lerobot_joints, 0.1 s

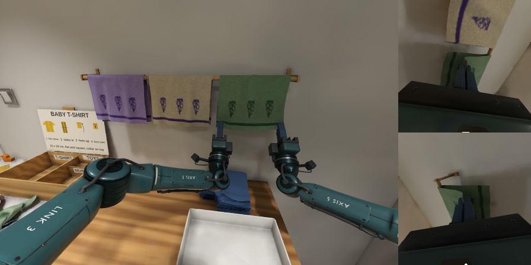R joints 73 38 -87 83 -62 -64 37, 682 -208 1136, 80 -2 60, 60 0 -80, 2. L joints 85 7 -108 67 -43 -80 34, 681 8 1131, 80 -1 60, -60 1 80, 2. Torso joints 361. Base. Head 8 22. Camera 122 13 1327, 92 13 -38, 14 -99 0
{"right_j1.pos": 73.2, "right_j2.pos": 37.9, "right_j3.pos": -87.3, "right_j4.pos": 83.2, "right_j5.pos": -61.5, "right_j6.pos": -63.8, "right_j7.pos": 36.9, "right_grip.pos": 2, "left_j1.pos": 85.1, "left_j2.pos": 6.9, "left_j3.pos": -108.2, "left_j4.pos": 67.3, "left_j5.pos": -42.6, "left_j6.pos": -79.9, "left_j7.pos": 34.2, "left_grip.pos": 2, "t1.pos": 361.5, "forward.pos": 0.0, "left.pos": 0.0, "turn_left.pos": 0.0, "pan.pos": 7.9, "tilt.pos": 22.1}

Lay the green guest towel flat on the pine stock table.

{"right_j1.pos": 74.2, "right_j2.pos": 45.0, "right_j3.pos": -85.9, "right_j4.pos": 98.6, "right_j5.pos": -50.0, "right_j6.pos": -63.2, "right_j7.pos": 24.8, "right_grip.pos": 0, "left_j1.pos": 88.1, "left_j2.pos": 12.7, "left_j3.pos": -104.7, "left_j4.pos": 84.2, "left_j5.pos": -35.1, "left_j6.pos": -82.3, "left_j7.pos": 23.3, "left_grip.pos": 0, "t1.pos": 361.7, "forward.pos": 0.0, "left.pos": -0.1, "turn_left.pos": 0.0, "pan.pos": 7.9, "tilt.pos": 22.1}
